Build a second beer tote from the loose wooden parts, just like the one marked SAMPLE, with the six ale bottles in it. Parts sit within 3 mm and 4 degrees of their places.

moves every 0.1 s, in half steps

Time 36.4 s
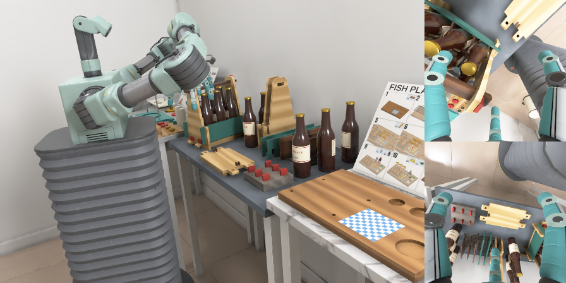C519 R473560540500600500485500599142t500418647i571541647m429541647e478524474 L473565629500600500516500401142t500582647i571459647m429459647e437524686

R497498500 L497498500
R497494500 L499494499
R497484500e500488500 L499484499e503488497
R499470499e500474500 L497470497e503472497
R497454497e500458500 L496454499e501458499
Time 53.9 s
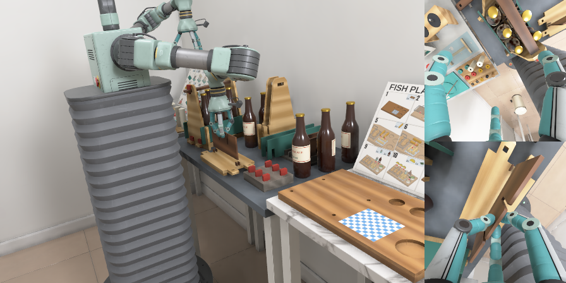C519 R497603578502600494409499458009t500491647i513508647m488508647e516531515 L469529677500600500543500410142t500582647i571459647m429459647e418487722

R499498499
R499500499
R497514500
R497526500
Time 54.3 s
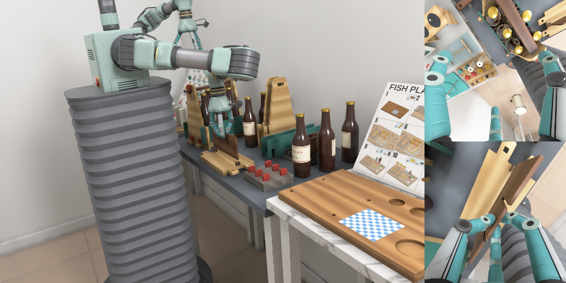C519 R497603578502600494409499458009t500491647i513508647m488508647e516532516 L469529677500600500543500410142t500582647i571459647m429459647e418487722

R497532500
R497526500500498500500e500510506
R497516500
hold
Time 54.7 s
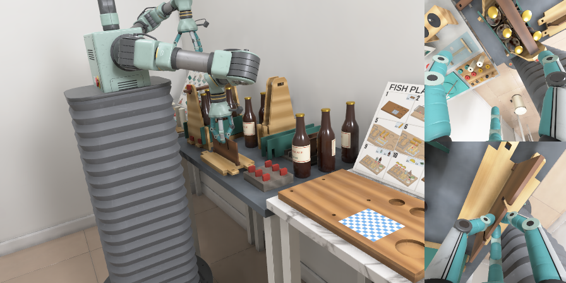C519 R497609578502600494410499457009t500491647i513508647m488508647e516534517 L469529677500600500543500410142t500582647i571459647m429459647e418487722

hold
hold
Rt500506497i501500500m499500500
Rt500501500i499500500m501500500
Rt500498500i501500500m499500500
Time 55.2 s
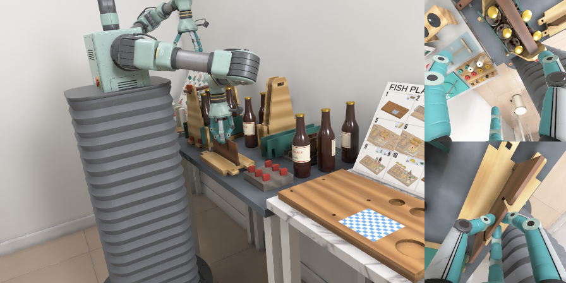C519 R497609578502600494410499457011t500491647i513510647m488510647e516534517 L469529677500600500543500410142t500582647i571459647m429459647e418487722

Rt500497500i503500500m497500500
Rt500496500i504501500m496501500
Rt500489500i508503500m492503500
R499498499t500484500i511505500m489505500
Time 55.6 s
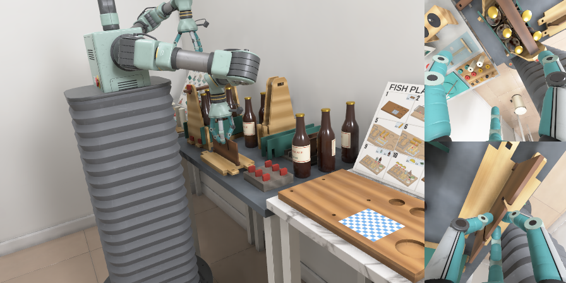C519 R497609578502600494410499457019t500485647i517511647m485511647e516534517 L469529677500600500543500410142t500582647i571459647m429459647e418487722

Rt500488500i507503500m492503500
Ri503501500
hold
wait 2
R496494499
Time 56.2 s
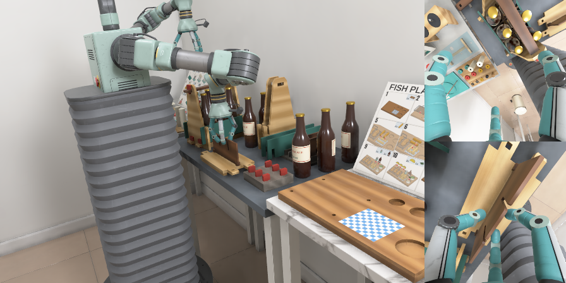C519 R497609578502600494410499457037t500474647i523513647m477514647e516534517 L469529677500600500543500410142t500582647i571459647m429459647e418487722

R494490497
R496472499500504500500
R501446499501508499500
R515432495503516497500
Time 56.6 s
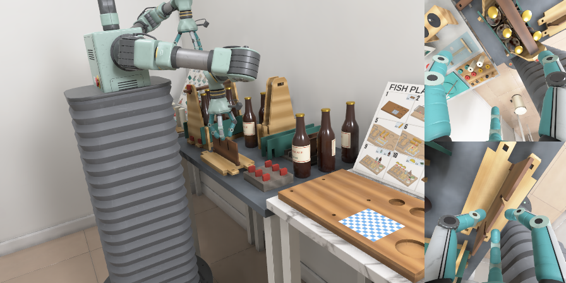C519 R497603578502600494409500460037t500474647i523513647m477514647e516532516 L469529677500600500543500410142t500582647i571459647m429459647e418487722

R529436489506528494500
R546452483507536493500
R558470478508540491500
R567482476508542491500
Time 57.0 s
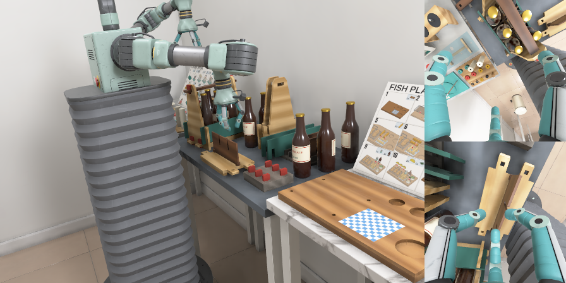C519 R506595575506600498402505481037t500474647i523513647m477514647e514527509 L469529677500600500543500410142t500582647i571459647m429459647e418487722

R569492474508542491500
R572496474508542491500
R572500474508542491500
R572504474510542493500
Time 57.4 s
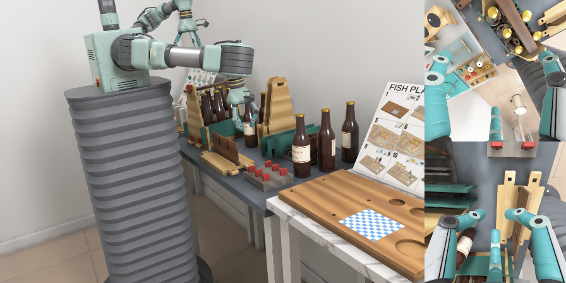C519 R519595570510599501401510508037t500474647i523513647m477514647e511527501 L469529677500600500543500410142t500582647i571459647m429459647e418487722

R572506474510540493500
R572508474510540493500
R573508476510540493500
R573510476511542494500
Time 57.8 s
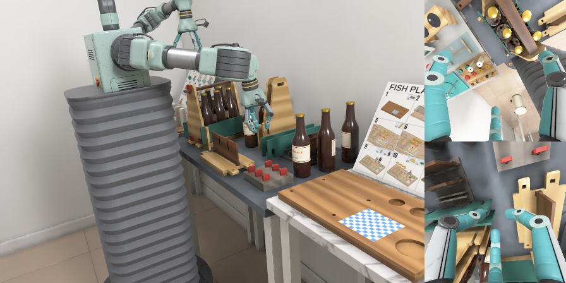C519 R533597566515599504407513534037t500474647i523513647m477514647e508528496 L469529677500600500543500410142t500582647i571459647m429459647e418487722

R573510476511542494500
R570510476514542494500
R570510476514540494500
R572510474514540494500
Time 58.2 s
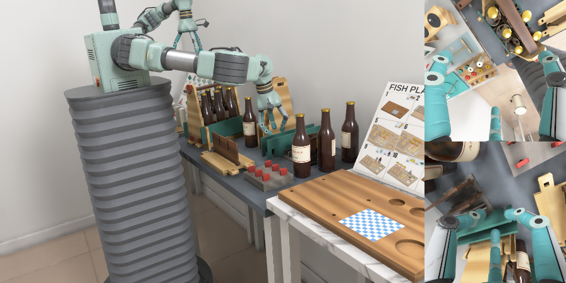C519 R547599561519598508419511558037t500474647i523513647m477514647e506530494 L469529677500600500543500410142t500582647i571459647m429459647e418487722

R572512474513540495500
R570512476513542495500e503512508
R567512476515540495500e503512508
R566512475515540495500e502512507
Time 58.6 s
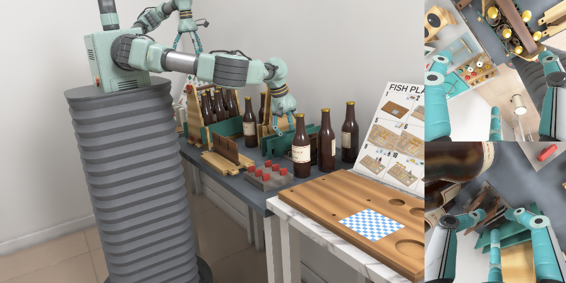C519 R560602557523597511437507577037t500474647i523513647m477514647e506533494 L469529677500600500543500410142t500582647i571459647m429459647e418487722

R560512472515538495500
R550510476514534497500
R536506479510526498500
R522502488507518498500
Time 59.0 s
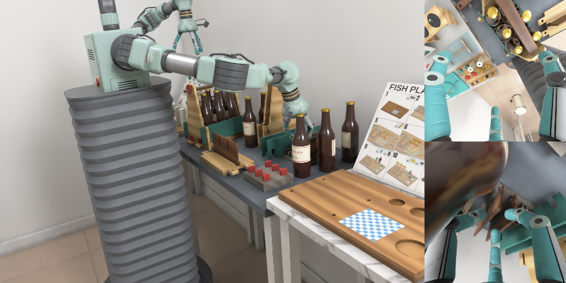C519 R570604553527595513454501589037t500474647i523513647m477514647e505535495 L469529677500600500543500410142t500582647i571459647m429459647e418487722

hold
R500498500
hold
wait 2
R493516502
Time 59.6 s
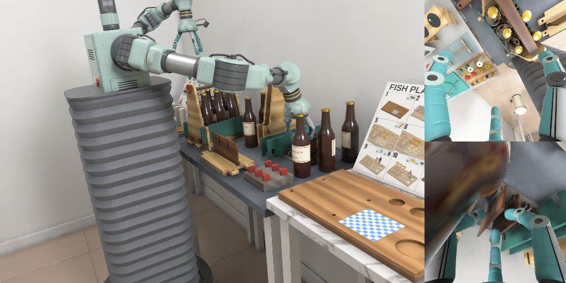C519 R571604552528595514456500590037t500474647i523513647m477514647e505535495 L469529677500600500543500410142t500582647i571459647m429459647e418487722

R490536502
R496544502
R503536500
R503522500
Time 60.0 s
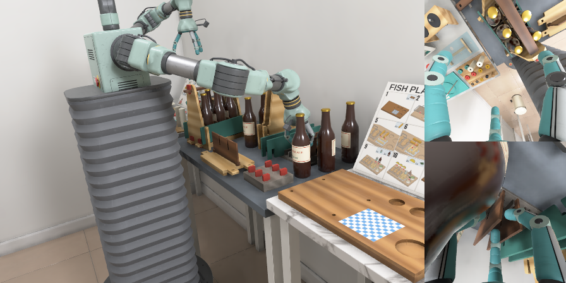C519 R570612552528595514456500590037t500474647i523513647m477514647e505539496 L469529677500600500543500410142t500582647i571459647m429459647e418487722

hold
hold
hold
Rt500506501i495497500m505497500
Rt500508500
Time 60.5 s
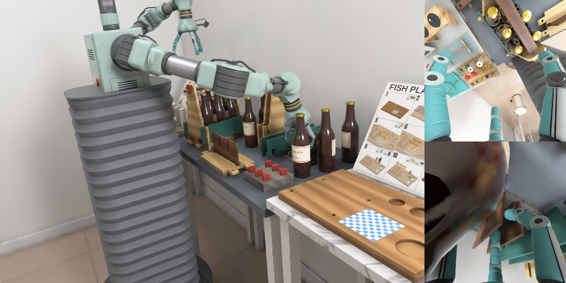C519 R571613552528595514456500590035t500475647i522513647m477513647e505540496 L469529677500600500543500410142t500582647i571459647m429459647e418487722

Rt500509499i495497500m505497500
Rt500511497i495497499m505497499
Rt500511497
R497496500t500510498
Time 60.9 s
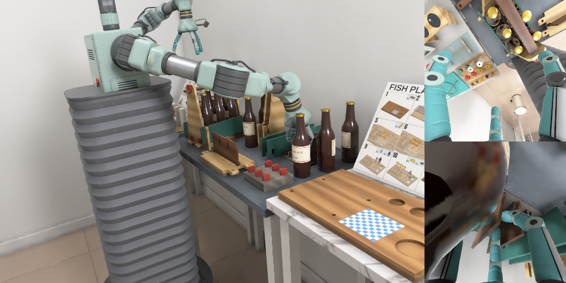C519 R571613552528595514456500590017t500488645i516509646m484510647e505540496 L469529677500600500543500410142t500582647i571459647m429459647e418487722

Rt500510497i499499500
Rt500509497i498498500m502498500
Rt500509497m502496500
Rt500509497i497495500m503494500
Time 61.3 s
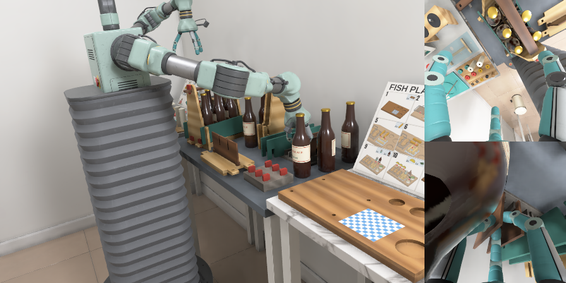C519 R571613552528595514456500590014t500493645i516511647m484511647e505540496 L469529677500600500543500410142t500582647i571459647m429459647e418487722

Rt500510496i496493499m503492499
Ri496491498m503490498
Ri496490496m503489496
hold
hold
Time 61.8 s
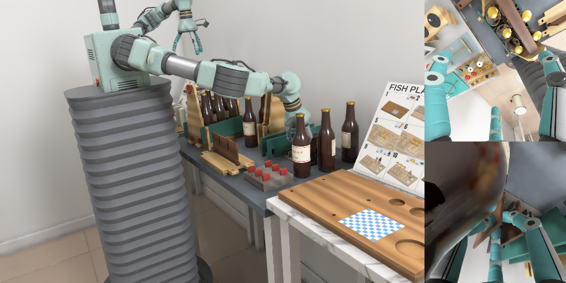C519 R571613552528595514456500590013t500493646i515509648m485510648e505539496 L469529677500600500543500410142t500582647i571459647m429459647e418487722

R499498501
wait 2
R499472501i500498499m501498499
R497442500500498500500i501498498m500497498
R493414499497492500500i502497499
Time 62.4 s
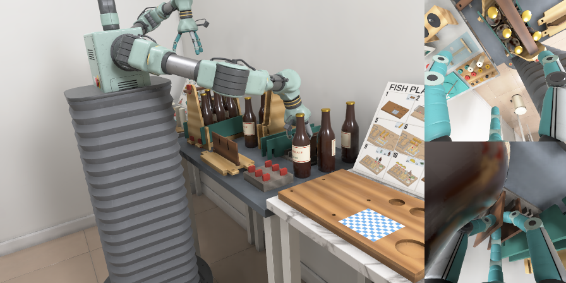C519 R571609552528595514456500590014t500494646i515511647m484512648e505538496 L469529677500600500543500410142t500582647i571459647m429459647e418487722

R486402497494484500500i501494498m500493498
R480402498490472502500i500491498m501491497
R476408496487464502500i498490498m503490497
R476422499486458503500
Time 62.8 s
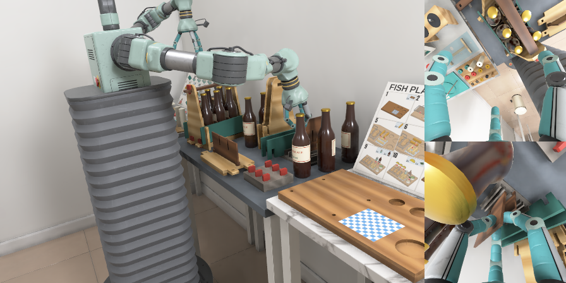C519 R568592552525596513443504582013t500494646i516511647m484511647e505529493 L469529677500600500543500410142t500582647i571459647m429459647e418487722

R477434500486456503500
R479442502486456503500
R476444502486456503500
R475446503487456505500
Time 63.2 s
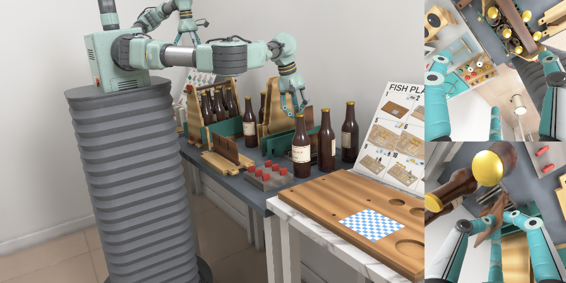C519 R564582552520597510422510562013t500494646i516510647m485511647e506523492 L469529677500600500543500410142t500582647i571459647m429459647e418487722

R473448505487456505500
R470450508487456505500
R468452511489456503500
R463460512490456504500
